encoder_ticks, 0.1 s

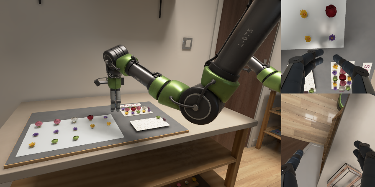R joints -5 16 106 -38 -103 -125, 559 -247 124, -1 0 -100, -42 91 0, 123, tips 0 -71 145, 12 70 146, -12 70 146. L joints 33 15 98 24 -81 145, 542 466 71, -1 0 -100, 100 -9 -1, 22, tips 0 21 146, 12 -19 147, -12 -19 147. Torso joints 627. Base. Camera -140 607 337, 90 -35 -28, -35 -94 4
1994,2229,3256,1614,877,621,123,0,-71,145,12,70,146,-12,70,146,2421,2222,3161,2318,1129,3696,22,0,21,146,12,-19,147,-12,-19,147,627,0,0,2048

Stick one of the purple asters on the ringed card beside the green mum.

1994,2228,3257,1614,877,621,124,0,-71,145,12,70,147,-12,70,147,2432,2248,3126,2325,1134,3683,26,0,22,146,12,-21,147,-12,-21,147,626,0,0,2048
